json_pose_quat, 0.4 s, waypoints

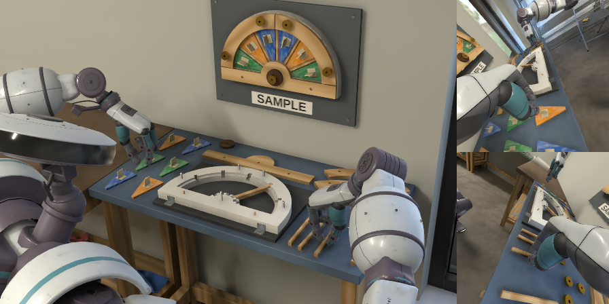R 759 -89 861, 0 2 -100, -23 97 2, 0, tips 21 44 154, 24 69 155, 9 54 85. L 557 433 936, 6 -8 -100, -57 82 -10, 4, tips 21 -41 153, 24 -76 155, 9 -54 93. Camera -110 -924 1755, 51 72 -48, 80 -60 -5
{"right": {"position": [0.759, -0.089, 0.861], "rotation": [0.001, 0.114, -0.993, -0.011], "gripper": 0.000, "thumb": [0.021, 0.044, 0.154], "index": [0.024, 0.069, 0.155], "middle": [0.009, 0.054, 0.085]}, "left": {"position": [0.557, 0.433, 0.936], "rotation": [0.018, -0.297, 0.953, -0.046], "gripper": 0.004, "thumb": [0.021, -0.041, 0.153], "index": [0.024, -0.076, 0.155], "middle": [0.009, -0.054, 0.093]}}

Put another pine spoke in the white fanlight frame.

{"right": {"position": [0.758, -0.088, 0.870], "rotation": [0.002, 0.112, -0.994, -0.014], "thumb": [0.022, 0.051, 0.152], "index": [0.025, 0.063, 0.153], "middle": [0.009, 0.054, 0.080]}, "left": {"position": [0.558, 0.433, 0.936], "thumb": [0.021, -0.040, 0.154], "index": [0.023, -0.076, 0.155]}}
